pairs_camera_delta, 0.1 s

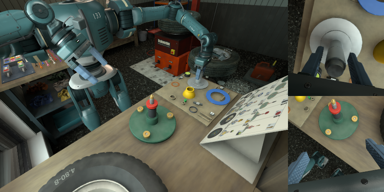R -159 -91 475, 59 62 52, -5 67 -74, 110. L 335 -124 806, 6 75 66, -68 52 -52, 48. Base. Camera 526, -6 -75 -66

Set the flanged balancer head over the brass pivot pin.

R: position x=+0 y=+0 z=+0 | L: position x=+0 y=-1 z=+0 grip=-25 | base forward=+0 left=+0 turn_left=+0.0
